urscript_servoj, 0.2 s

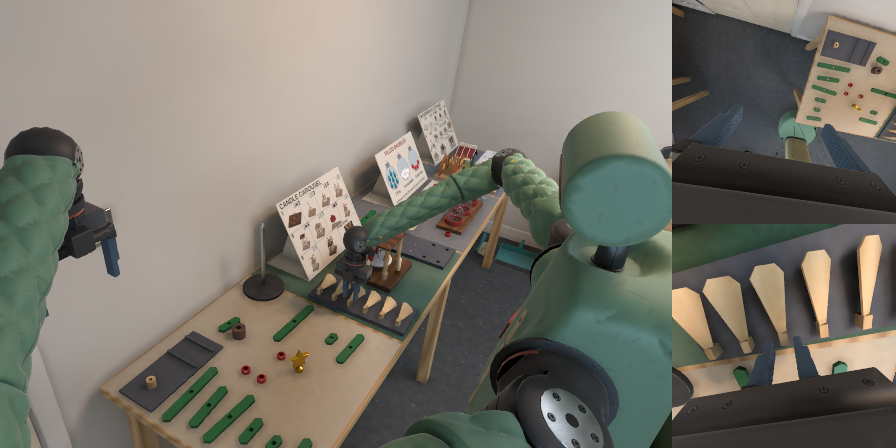R joints 82 67 -113 106 -100 60 -50, 667 -442 61, 0 5 -100, -100 -3 0, 26. L joints 110 59 -92 103 104 -103 46, 741 363 575, 0 0 -100, 0 -100 0, 110. Torso joints 770. Base. Camera 129 680 1051, 41 -76 -50, -86 -51 6
servoj([1.4349, 1.1622, -1.9651, 1.8486, -1.7467, 1.0509, -0.8691]) # right
rq_move(194) # right
servoj([1.9261, 1.0223, -1.5987, 1.7934, 1.8101, -1.7934, 0.7952]) # left
rq_move(0) # left
set_torso([0.770])
set_base([0.000, 0.000, 0.0000])

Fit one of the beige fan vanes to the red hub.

servoj([1.4088, 1.1495, -1.9677, 1.8292, -1.7600, 1.0250, -0.8685]) # right
set_base([0.000, 0.000, -0.0002])
